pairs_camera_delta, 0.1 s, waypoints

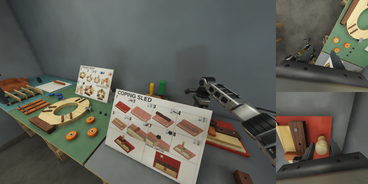R 390 129 618, 1 88 48, 18 -47 86, 48. L -427 41 257, 0 88 48, 22 -47 86, 58. Base. Head -17 29. Camera 484, 0 -88 -48

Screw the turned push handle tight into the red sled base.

R: position x=+0 y=+0 z=+0 rotation rx=-0.2 ry=-43.4 rz=-23.9 | L: position x=-1 y=+0 z=-1 rotation rx=+0.1 ry=+0.3 rz=-0.6 | base forward=+0 left=+0 turn_left=+0.0 | head pan=+0.1 tilt=+0.0
